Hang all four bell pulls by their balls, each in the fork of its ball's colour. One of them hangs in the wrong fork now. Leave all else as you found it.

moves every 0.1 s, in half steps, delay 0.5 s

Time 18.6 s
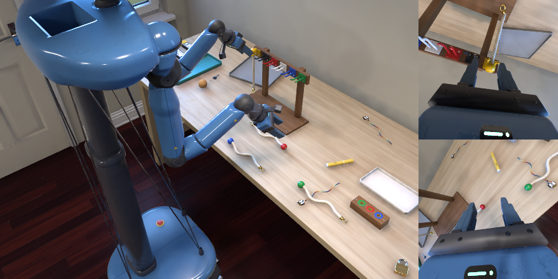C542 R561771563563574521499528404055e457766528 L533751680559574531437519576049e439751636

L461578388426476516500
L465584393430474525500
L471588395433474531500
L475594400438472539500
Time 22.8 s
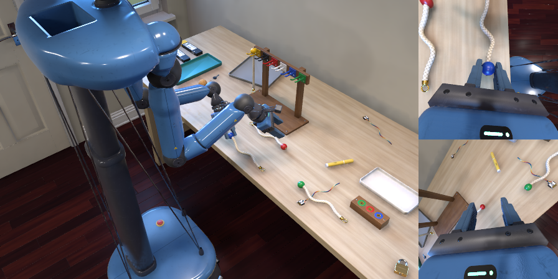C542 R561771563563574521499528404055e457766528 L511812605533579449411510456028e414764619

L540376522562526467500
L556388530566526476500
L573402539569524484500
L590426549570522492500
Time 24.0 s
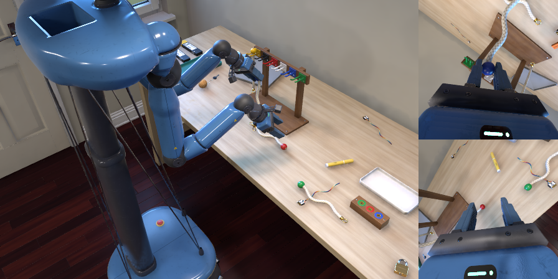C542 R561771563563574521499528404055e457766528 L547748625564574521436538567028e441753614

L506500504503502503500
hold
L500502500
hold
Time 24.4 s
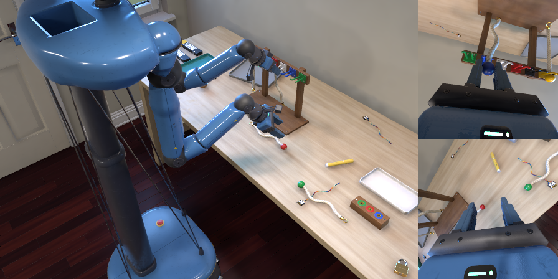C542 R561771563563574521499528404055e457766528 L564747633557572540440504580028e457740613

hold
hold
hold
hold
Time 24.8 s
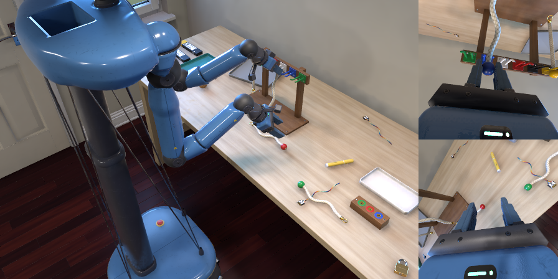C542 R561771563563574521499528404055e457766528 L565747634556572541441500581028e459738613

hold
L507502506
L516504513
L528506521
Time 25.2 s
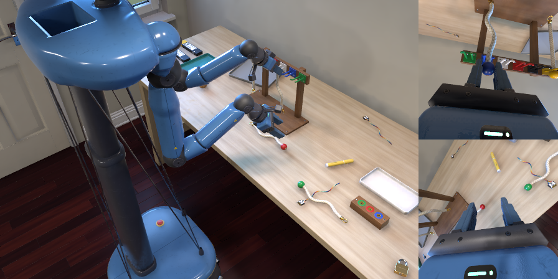C542 R561771563563574521499528404055e457766528 L565747634556572541441500581028e459738613

L538508527
L537510530
L532510525
L526510520
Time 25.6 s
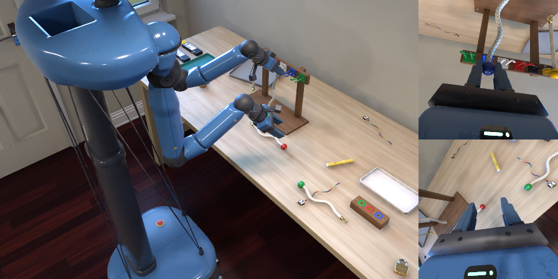C542 R561771563563574521499528404055e457766528 L566748635556572541441500581028e460738613

L520510516
L513514510
L509518507
L506516504
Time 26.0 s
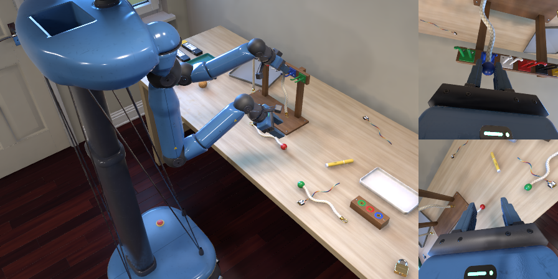C542 R561771563563574521499528404055e457766528 L574750641556572541441500581028e464733616

L503510501502500499516
L500506500
L499502498500500500500
hold
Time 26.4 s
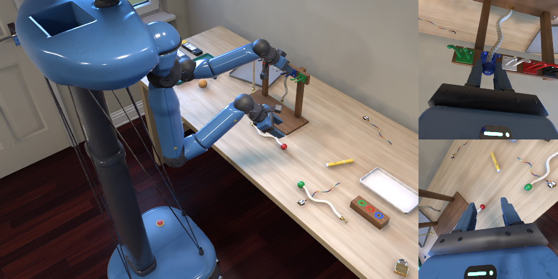C542 R561771563563574521499528404055e457766528 L578753644556572541441500581028e467729617

hold
hold
hold
hold
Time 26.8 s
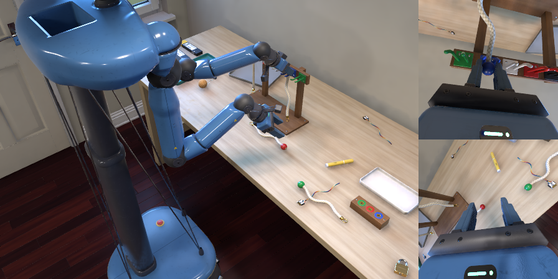C542 R561771563563574521499528404055e457766528 L579756644556571542441500581028e467729617

hold
R507508491497508499500 L492492497
R515520479496518500500 L482482493500500500511
R524538464492534501500 L457472496497498499500
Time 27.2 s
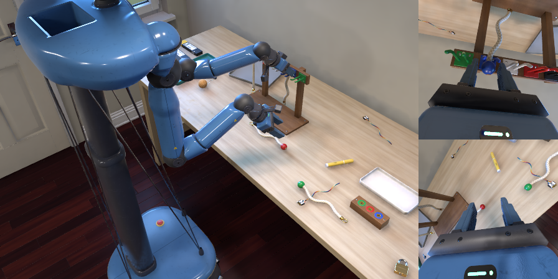C542 R561771563563574521499528404055e457766528 L579756644557571541441500581044e467729617

R534554451486546502500 L432468509497494497500
R539564444484554504500 L405474532494490496500
R539570442483560507500 L386486553491486495500
R537578443484562509500 L377496569490482496500
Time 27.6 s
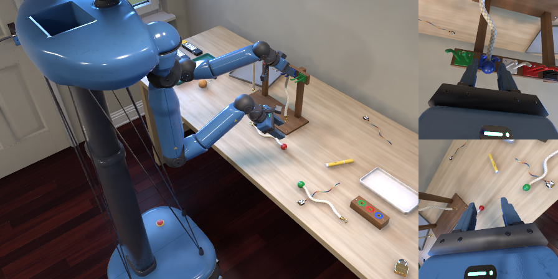C542 R562772562564575517495527404055e457766528 L578754644557571541441500581044e467730617

R535582448487562510500 L377502574489482494500
R529582455488558512500 L378504576489482494500
R521576463490552513500 L378506576489480494500
R513556475495540509500 L378506576489480494500
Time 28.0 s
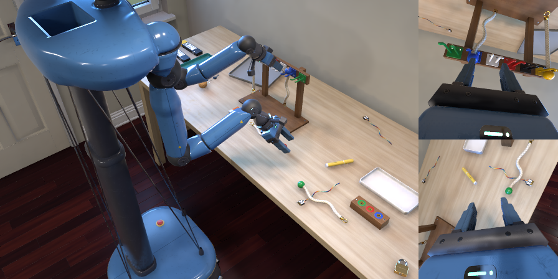C542 R570785551563577487460517410055e461766530 L561748648556571541437505578055e458740618

R505534487498524505500 L379506578489480494500
R501516493499512503500 L379506578489480494500
R498506496 L379508578489480494500
L382508576489482494500
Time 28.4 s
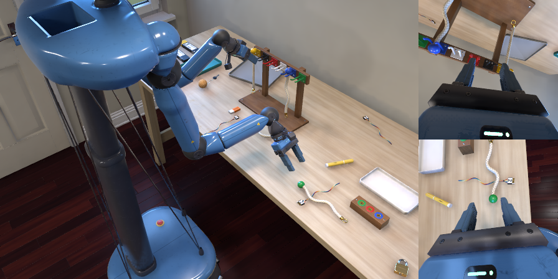C542 R577803540543578455424504435055e475764536 L534748664555572542428514568055e441752624

R500500500501500502500 L391508570490484496500
L422506551494486496500
R503500501500500500500 L454504530497490497500
L477502516
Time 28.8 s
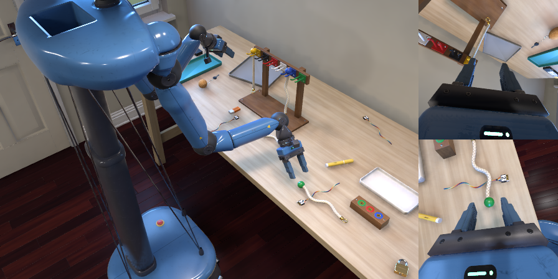C542 R578810537532579447414500449055e485762539 L508750680552573544420524556055e425759629

L488502507
L495500504
hold
hold
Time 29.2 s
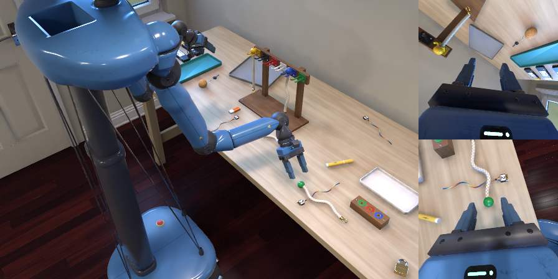C542 R578810537531579447414500449055e485761539 L488751693551574544416531545055e413762630

hold
hold
hold
R501506497500500500491
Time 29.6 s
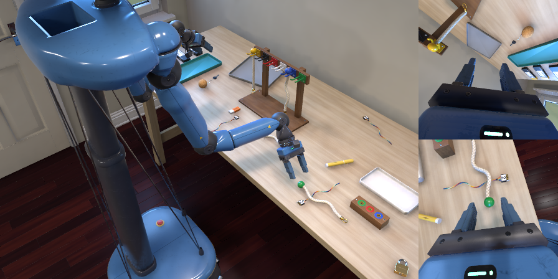C542 R578810537531579447414500449055e485761539 L486751695550574545416531544055e412763630

R502514495
R504524490
R507534486
R509538485
R507536486
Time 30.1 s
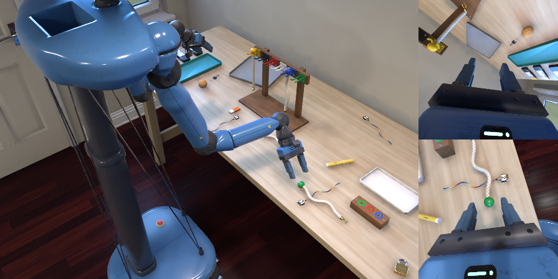C542 R578810537531579447414500449055e485761539 L486752695550574545416531544055e412763631

R506528489
R504518494
hold
R500500500
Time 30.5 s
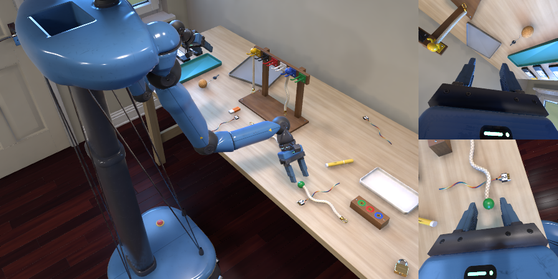C542 R579816535531579447414500449046e486761539 L485752695550574545416531544055e412763631

hold
R500500500
R500500500500500500475
hold
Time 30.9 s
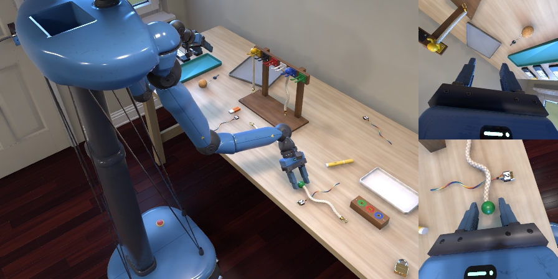C542 R581822533531579447414500449046e488761539 L486752695550574545416531544055e412763631

hold
hold
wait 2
R501498497
R507488491501500497492
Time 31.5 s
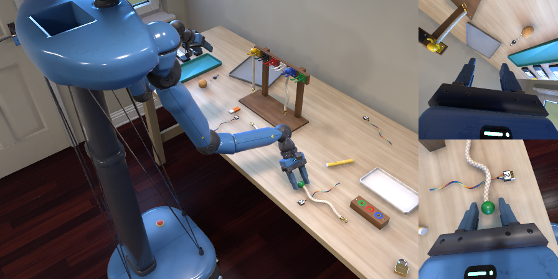C542 R581822533531579447414500449046e488761539 L486752695550574545416531544055e412763631

R513476479504502494500
R521456463511508485500
R530434448518512475500
R535414439525518468500
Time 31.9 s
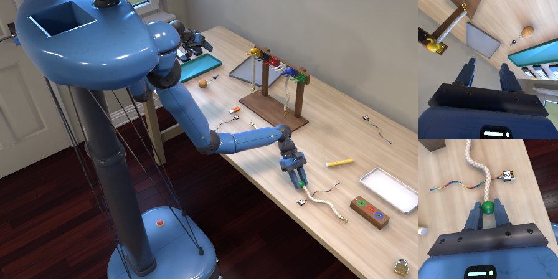C542 R581822533531579447414500449028e488761539 L485752695550574545416531544055e412763631

R539396438533524460500
R535386444541526459500
R529380455547524463500
R519376472549524468500
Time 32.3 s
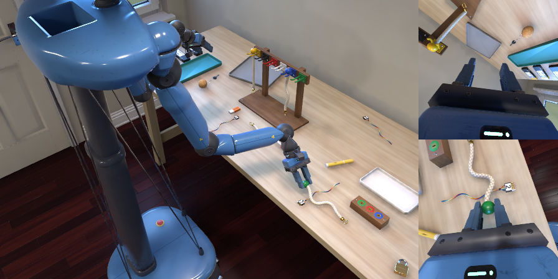C542 R585815527536579451413510453028e487761537 L486752695550574545416531544055e412763631

R512376493549524473500
R502386525548520480500
R493400555544516486500
R485418587539516490500
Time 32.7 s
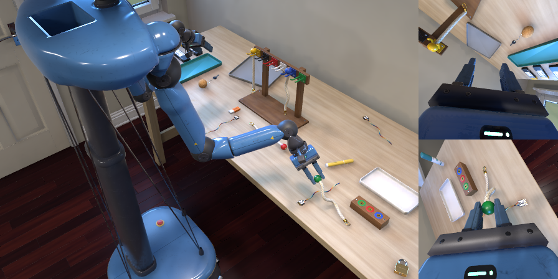C542 R592792514552578465414546476028e484762531 L485752695550574545416531544055e412763631

R480438613539514494500
R478456627538512497500
R476468632537512500500
R473478637538512501500
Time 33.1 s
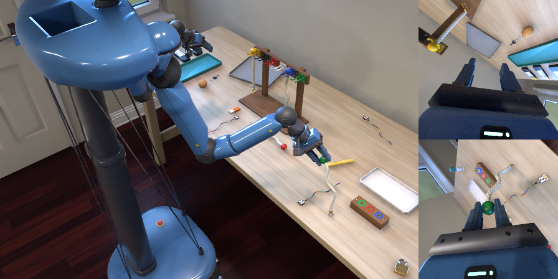C542 R594766515563577485424564511028e488761528 L486751695550574545416531544055e412763631

R472484640538512503500
R474488639537512506500
R473490637537512506500
R472494640536512509500
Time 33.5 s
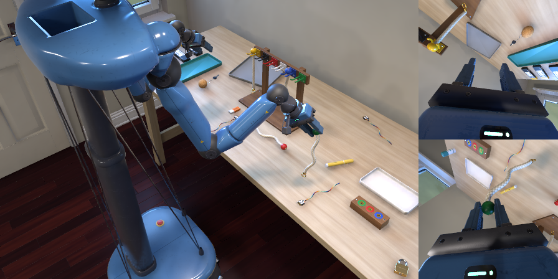C542 R589753540565576500430561538028e491760532 L485752695550574545416531544055e412763631

R471496641538512512500
R472496640536512513500
R473498635534510514500
R476498623530510515500
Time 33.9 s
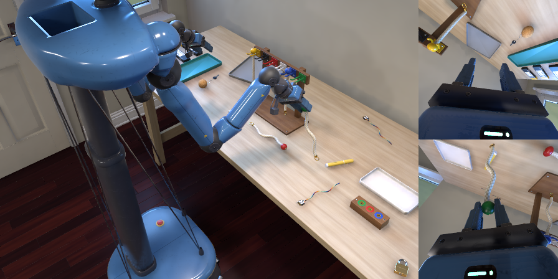C542 R584749570564575515434545560028e491759540 L486752695550574545416531544055e412763631

R479500604526508515500
R485500572517504510500
R490500543511502506500
R494502522
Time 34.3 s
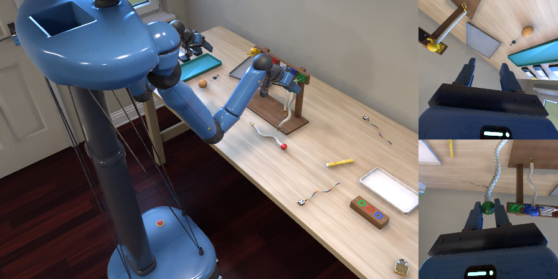C542 R578748600560574529438521575028e492757549 L485752695550574545416531544055e412763631

R497500508503500501500
R499500503
hold
hold
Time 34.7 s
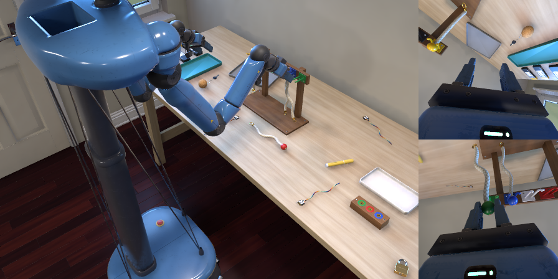C542 R574747620555574539441502580028e494754557 L486752695550574545416531544055e412763631

hold
hold
hold
hold
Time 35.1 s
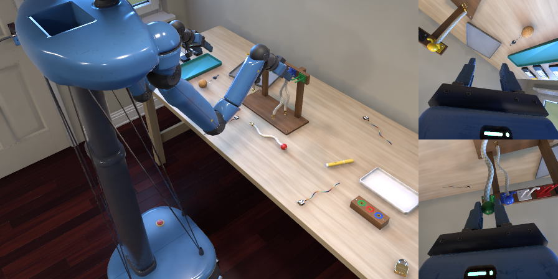C542 R574747622555573540441500581028e494754558 L485752695550574545416531544055e412763631

hold
R509500505
R518504512
R528508521500502500500
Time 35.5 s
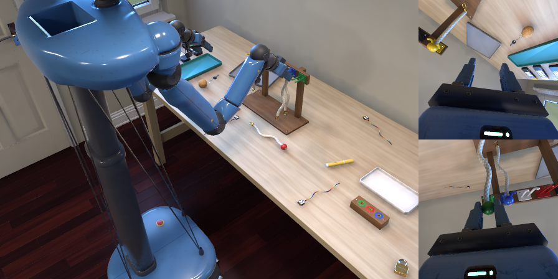C542 R574748622555573540441500581028e494754558 L486752695550574545416531544055e412763631

R535510526
R538508527
R534508525
R526508520
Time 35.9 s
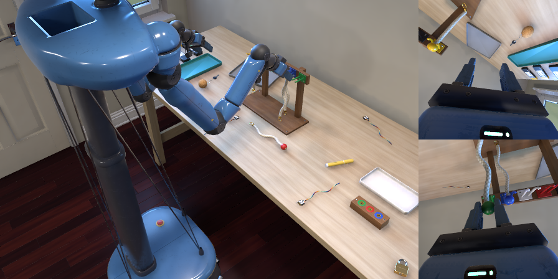C542 R575748623555574540441500581028e494754558 L485752695550574545416531544055e412763631

R519510514
R515514509
R511518506
R506516504
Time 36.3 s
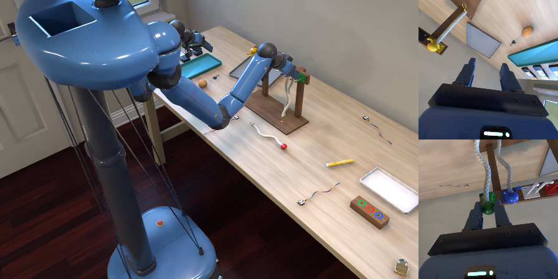C542 R583750629555574540442500581028e498750562 L486752695550574545416531544055e412763631

R501512502500500500516
R500506500
hold
hold
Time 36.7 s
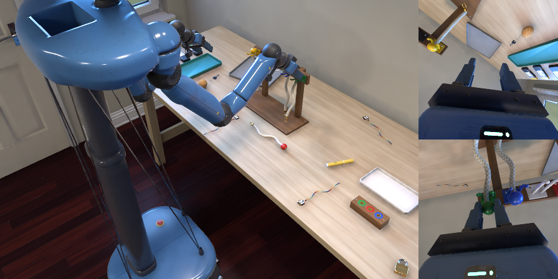C542 R587753632555574540442500581028e501748564 L485752695550574545416531544055e412763631

hold
hold
hold
hold
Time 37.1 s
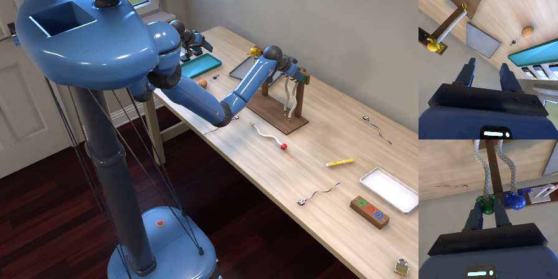C542 R588755632555574540442500581029e501748563 L486752695550574545416531544055e412763631

R497498499
R494492496
R486486488500500500511
R472480475506504504500
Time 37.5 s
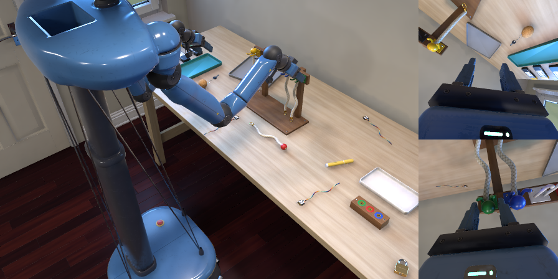C542 R588755632555574540442500581044e501748563 L485752695550574545416531544055e412763631

R458480461514510513500
R451494445526518526500
R451514432538526538500
R460538426543532551500
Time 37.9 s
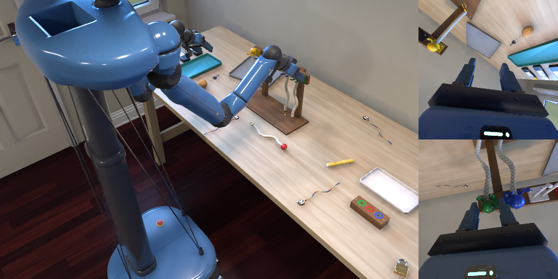C542 R587754632555573540442500581044e500749563 L486752695550574545416531544055e412763631

R470554428542536558500
R480564432537538562500
R488572436533538567500
R492576440527538569500
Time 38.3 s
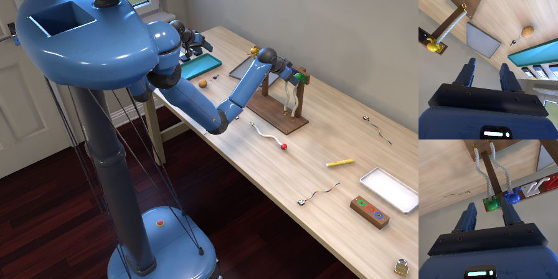C542 R578752622549574545452480585055e496753558 L485752695550574545416531544055e412763631

R496580445521540569500
R499584451514540568500
R500586454507540569500
R503588460500540572500
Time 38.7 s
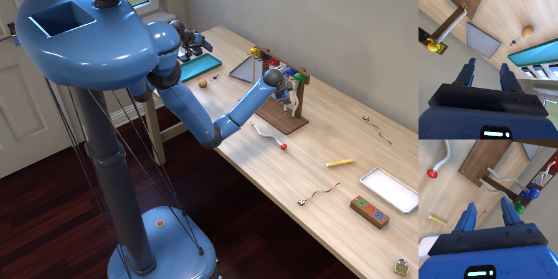C542 R571764606530576558494441581055e491759545 L485751695550574545416531544055e412763631

R502592469495540570500
R502590480489540566500
R501584487486536558500
R499560494487526542500
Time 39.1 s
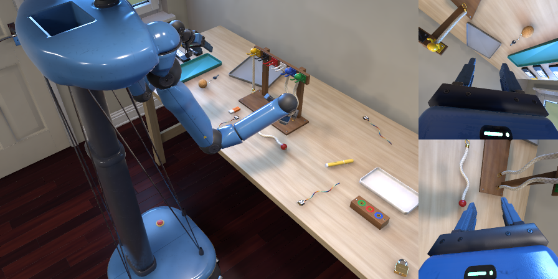C542 R571783595508577563549442565055e491760538 L485752695550574545416531544055e412763631

R497536497490516524500
R497518499494508511500
R497508499496504506500
R500502500
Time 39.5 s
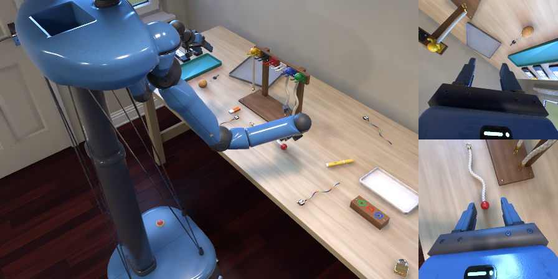C542 R571803589485578561588482545055e500756537 L486752695550574545416531544055e412763631

hold
hold
hold
R499506503500500500491
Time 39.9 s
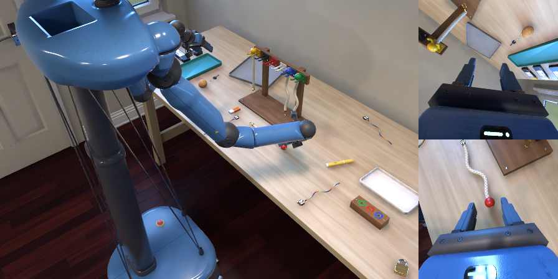C542 R571810588478578558594500535055e506753538 L486752695550574545416531544055e412763631

R498514505
R496524510499498498500
R495532515
R496536517
R496536517
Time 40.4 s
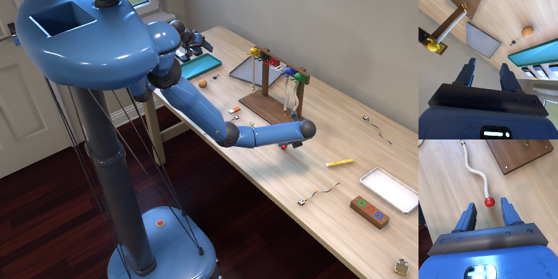C542 R571811588478578558594501535055e506752539 L486752695550574545416531544055e412763631

R497528512502498499500
R497518508
R499508503499500498500
hold
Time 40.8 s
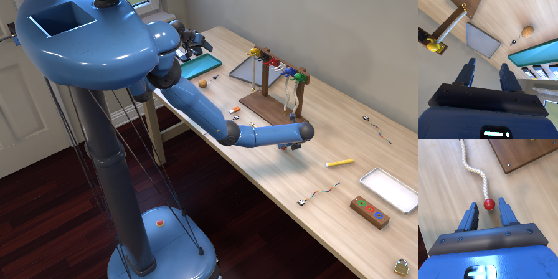C542 R570817591478579558593500536046e507752540 L485752695550574545416531544055e412763631

hold
R500498500500500500475
R500500500
hold
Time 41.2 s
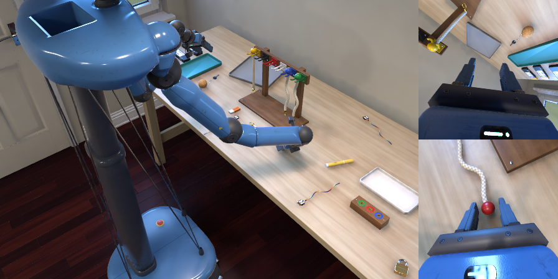C542 R569822593477578558593500536046e509750541 L486752695550574545416531544055e412763631

hold
hold
hold
hold
hold
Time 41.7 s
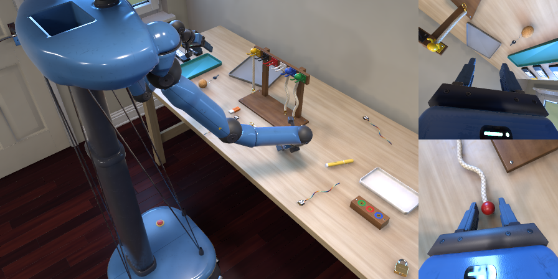C542 R570822593478579558593499536046e509750541 L485752695550574545416531544055e412763631

R498496501500500500492
R498484505501498497500
R494470511504496494500
R492446521506490484500
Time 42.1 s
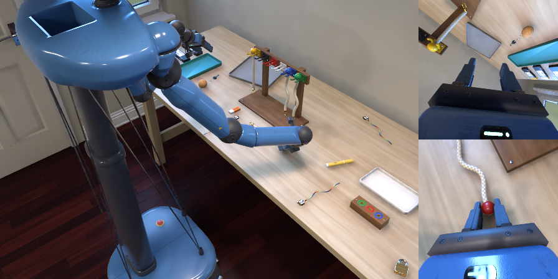C542 R570822593478579558593499536028e509750541 L485752695550574545416531544055e412763631

R486422530510482472500
R484400539514472457500
R481386547515466444500
R480380550510462437500
R480380550506460432500
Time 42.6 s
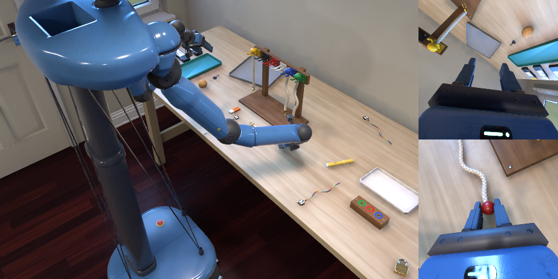C542 R569819595479579558593497538028e507752541 L486752695550574545416531544055e412763631

R481382554501458430500
R480384556494460431500
R479388563487460429500
R476398571481462430500
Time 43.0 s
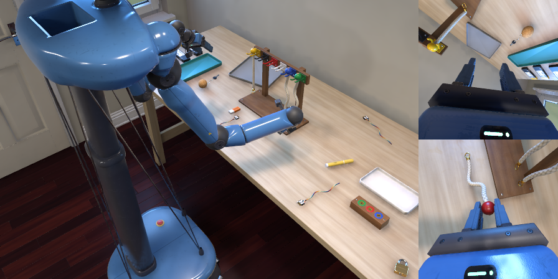C542 R566798603493578562578465552028e495758541 L486752695550574545416531544055e412763631

R472412582475462435500
R469426591469462437500
R467446601463464439500
R465466606461466443500
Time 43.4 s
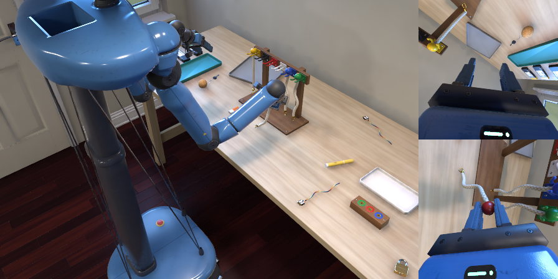C542 R562772614515576563532436570028e488760544 L485752695550574545416531544055e412763631

R466480599462470451500
R472490583467476462500
R481496558474482474500
R488498533485490485500
